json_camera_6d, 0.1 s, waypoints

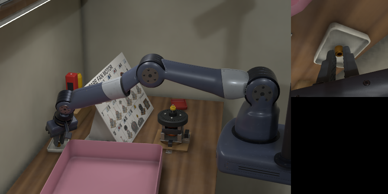R -340 175 1776, -25 70 67, -79 26 -56, 15. Base. Camera 912, 0 -91 -41
{"arm": {"position": [-0.340, 0.175, 1.776], "rotation": [0.567, 0.665, -0.486, -0.785, 0.258, -0.563], "gripper": 0.015}, "base": [0.000, 0.000, 0.000]}

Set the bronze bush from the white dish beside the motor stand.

{"arm": {"position": [-0.328, 0.142, 1.740], "rotation": [0.566, 0.660, -0.494, -0.787, 0.254, -0.562], "gripper": 0.000}, "base": [0.000, 0.000, 0.000]}
